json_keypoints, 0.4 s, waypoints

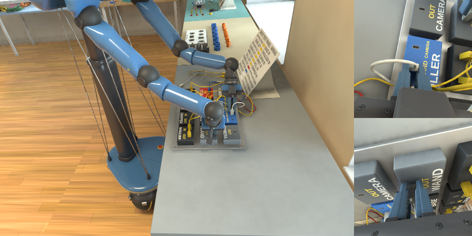R 633 -226 59, -19 48 -86, -94 -35 2, 15. L 677 -39 62, 19 -55 -81, -94 -34 2, 15. Base. Camera 906 -1066 807, -38 71 -60, 91 41 -9
{"right": {"points": [655.8, -282.7, 162.4, 649.1, -219.6, 59.1, 616.6, -231.6, 59.7]}, "left": {"points": [654.6, 27.1, 159.8, 660.6, -44.8, 62.4, 693.3, -32.9, 61.8]}, "base": [0.0, 0.0, 0.000]}

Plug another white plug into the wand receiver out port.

{"right": {"points": [657.0, -283.1, 164.3, 657.0, -218.2, 60.3, 610.4, -235.4, 61.4]}, "left": {"points": [654.6, 27.0, 161.3, 653.8, -47.4, 63.9, 700.5, -30.3, 63.1]}, "base": [0.1, 0.0, 0.000]}
